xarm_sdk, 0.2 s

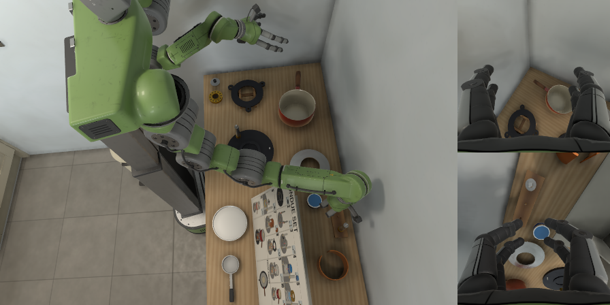R 513 -419 904, 0 1 -100, -98 -22 0, 35, tips 18 -25 147, 18 26 146, -18 26 146, -18 -26 146. L 458 199 1162, 79 21 -58, 26 -97 0, 126, tips 18 74 147, 18 -74 147, -18 -74 147, -18 74 147. Base. Camera 202 -607 2040, -1 40 -91, 96 -24 -11
right.set_servo_cartesian([512.6, -418.7, 904.0, 180.0, 0.4, -77.2])
right.set_gripper_position(234)
right.move_thumb(18.0, -25.1, 146.6)
right.move_index(18.4, 25.6, 146.4)
right.move_middle(-18.4, 25.6, 146.3)
right.move_ring(-18.4, -25.6, 146.3)
left.set_servo_cartesian([457.8, 199.0, 1162.4, 179.7, -54.9, 15.4])
left.set_gripper_position(850)
left.move_thumb(18.4, 74.0, 146.6)
left.move_index(18.4, -74.0, 146.6)
left.move_middle(-18.4, -74.1, 146.5)
left.move_ring(-18.4, 74.1, 146.5)
base.move(0.0, 0.0, 0.0)

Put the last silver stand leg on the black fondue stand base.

right.set_servo_cartesian([514.5, -459.0, 905.9, 180.1, -0.2, -71.7])
right.set_gripper_position(238)
right.move_thumb(18.0, -25.8, 145.9)
right.move_index(18.4, 25.7, 146.4)
right.move_middle(-18.4, 25.8, 146.2)
right.move_ring(-18.4, -25.7, 146.3)
left.set_servo_cartesian([457.9, 198.7, 1162.5, 179.6, -54.9, 15.5])
left.move_index(18.4, -74.1, 146.5)
base.move(0.0, 0.1, 0.0)
